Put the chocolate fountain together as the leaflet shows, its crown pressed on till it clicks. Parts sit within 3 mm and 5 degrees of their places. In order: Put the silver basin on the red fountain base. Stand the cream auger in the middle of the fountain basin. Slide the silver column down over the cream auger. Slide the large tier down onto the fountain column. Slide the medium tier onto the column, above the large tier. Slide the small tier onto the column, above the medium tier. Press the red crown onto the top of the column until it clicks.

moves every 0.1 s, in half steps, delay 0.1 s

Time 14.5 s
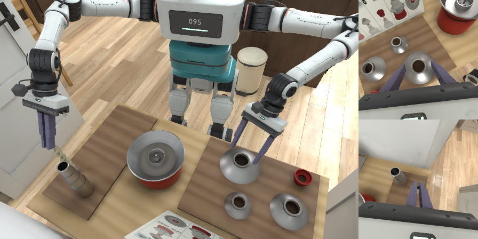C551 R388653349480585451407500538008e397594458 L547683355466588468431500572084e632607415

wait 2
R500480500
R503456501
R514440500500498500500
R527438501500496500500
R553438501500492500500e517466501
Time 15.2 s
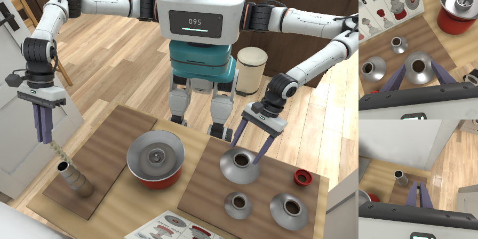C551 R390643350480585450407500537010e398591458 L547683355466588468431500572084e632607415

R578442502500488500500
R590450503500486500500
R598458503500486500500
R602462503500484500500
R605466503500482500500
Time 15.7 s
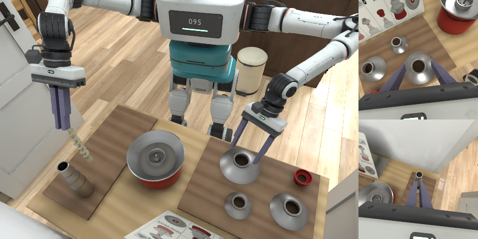C551 R414629350486584448403500525008e403583458 L547683355466588468431500572084e632607415

R608472504500482500500e528474489
R606476505500484500500e532474486
R605478503500484500500e532478484
R608484504501484497500e536482482
R608490504501484497500
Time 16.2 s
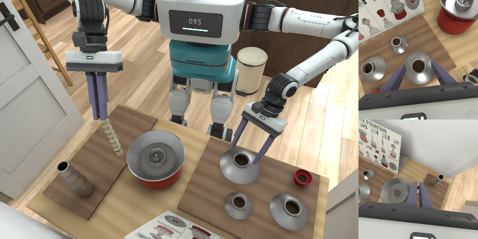C551 R443622351494585447400499509008e412576454 L547683355466588468431500572084e632606415

R603498504500488500500
R588508503500492500500
R570516502500494500500
R549526502
R530530502
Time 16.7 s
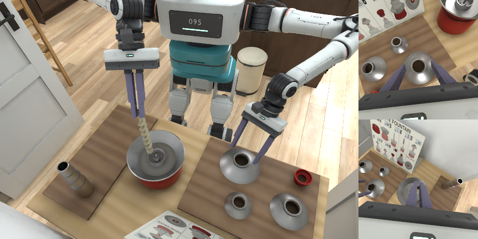C551 R468624352499585447400499501008e422573448 L547683355466588468431500572084e632607415

R514520500
hold
hold
hold
R498508501
R498518501
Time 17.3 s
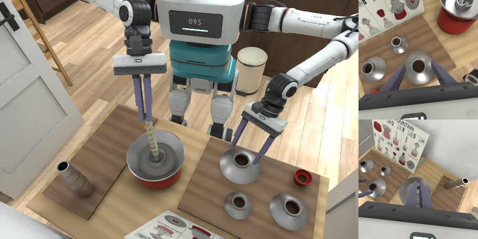C551 R470627352499585447400500501008e423574446 L547683355466588468431500572084e632607415

R500524500
R502524499e497502499
R500522500e498500501
R500518500
R500512500
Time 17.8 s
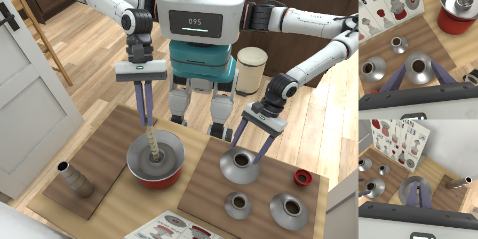C551 R470633352499585447400500501008e422575446 L547683355466588468431500572084e632606415

R500504500
hold
hold
R500502500500500500532
hold
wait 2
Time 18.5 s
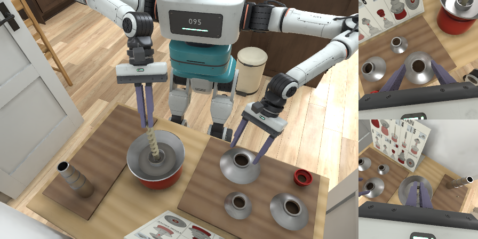C551 R470635352499584447400500501008e422575446 L547683355466588468431500572084e632607415

hold
R500498500
hold
hold
R493478507500502500500
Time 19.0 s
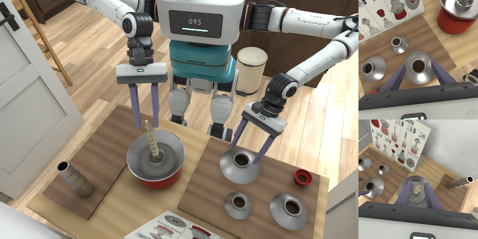C551 R470635352499585447400500501040e422575446 L547683355466588468431500572084e632607415

R483458514500504500500
R464456511500508500500
R444466503500510500522
R424484493500512500500
R406502485502516499500
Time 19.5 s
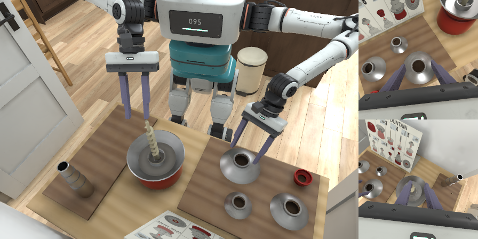C551 R463626354497584447400500506040e419573450 L547683355466588468431500572084e632607415

R400518479502520499500e477514508
R402526473500520500500e481516503
R405532471498520501500e482520498
R405540471500520500500e486524493
R408542469500520500500
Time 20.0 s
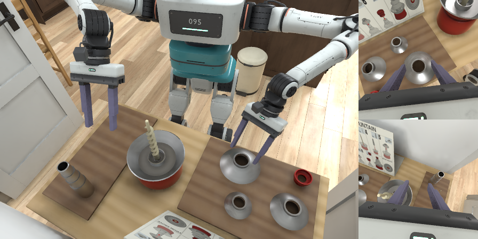C551 R436631348488585448403500523062e413578451 L547683355466588468431500572084e632606415

R411544470498518501500
R414548467498514501500
R422550468500510500500
R441546472501506502500
R463534476
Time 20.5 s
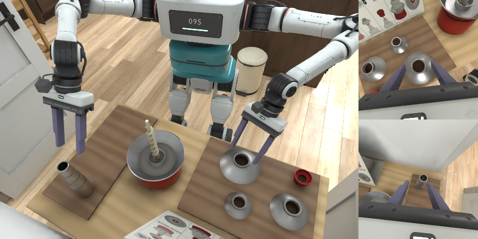C551 R411644340481585451407501538062e410587446 L547683355466588468431500572084e632606415

R482518488
hold
hold
hold
hold
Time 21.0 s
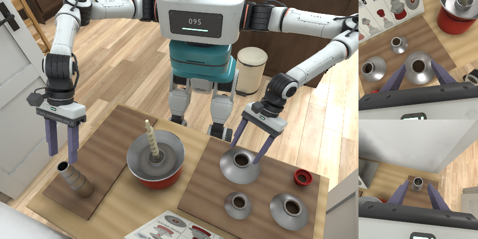C551 R406649337480585451408500538062e411591444 L547683355466588468431500572084e632606415

hold
R495520489
R491540475
R490548473
R492542477497502499460
R495526484497502499460
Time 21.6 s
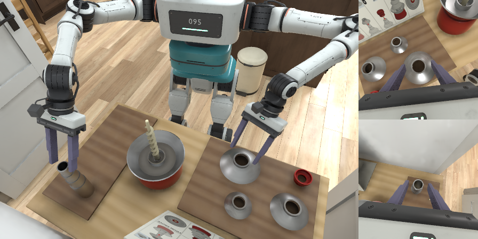C551 R405656333480585452408500538062e413596440 L547683354466588468431500572084e632606415

R497512492500500500460
R499502498500500500460
R500502500500500500490
R500502500500500500490
R500502500500500500490
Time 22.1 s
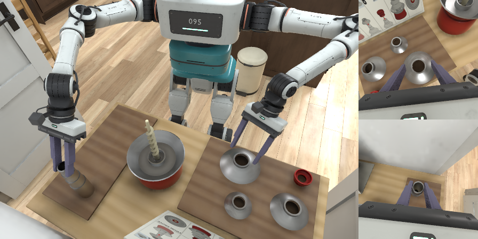C551 R404659330480585451408501539035e414599439 L547683355466588468431500572084e632606415

hold
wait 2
R500480500
R500456500
R506430501498498501500
R515416505498496501500
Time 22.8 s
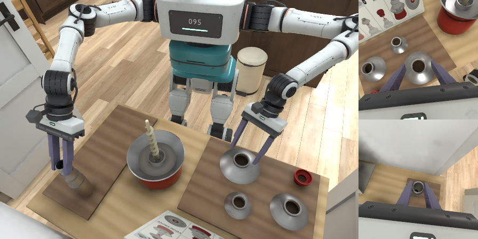C551 R404655330480585451408500539035e414597439 L547683354466588468431500572084e632606415

R529408508500494500500
R539404513500494500500
R551406517498492501500
R558410519497492499500e519448514
R564412521499490498500
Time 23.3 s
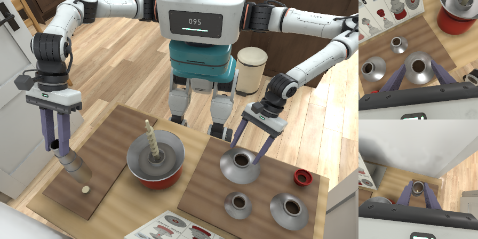C551 R413631333482585450406500534035e418586441 L547683355466588468431500572084e632606415

R568416520500490500500
R569420522500490500500
R572422522500488500500
R573424524498490501500
R576426525497490499500
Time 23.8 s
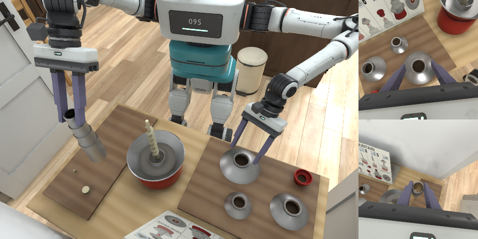C551 R431608339488585448403500524035e426575444 L547683355466588468431500572084e632606415

R580428527499490498500
R580432527500492500500
R583438525500492500500
R581444526500494500500
R573458524500496500500
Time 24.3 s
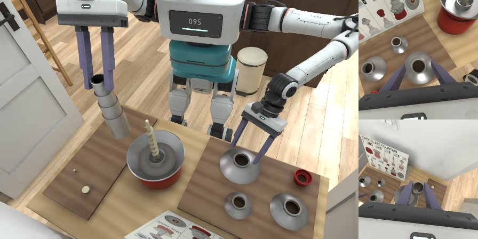C551 R454589347492585447401501516035e438567445 L547683355466588468431500572084e632606415

R564474521
R546498515
R531514511
R515512505499498498500
hold
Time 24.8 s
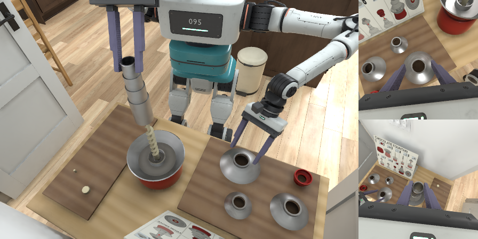C551 R469584352493585447401501514035e445563447 L547683355466588468431500572084e632606415

R500500500500500500500
hold
R501502502
R499518503
R498534501e477500508
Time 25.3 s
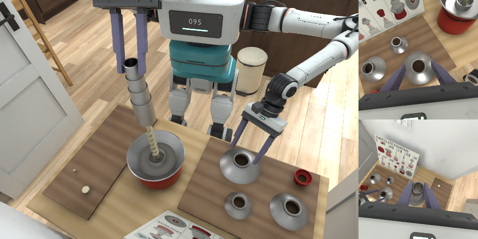C551 R470585352493584447401501514035e444563447 L547683355466588468431500572084e632606415

R500544500
R500546500
R500548500
R500548500
R499556503
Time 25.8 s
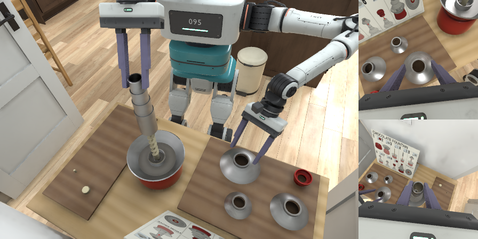C551 R470597352493584447401501514035e436565448 L547683355466588468431500572084e632607415

R499566503
R500572500
R500574500
R501576502e485512495
R498574501
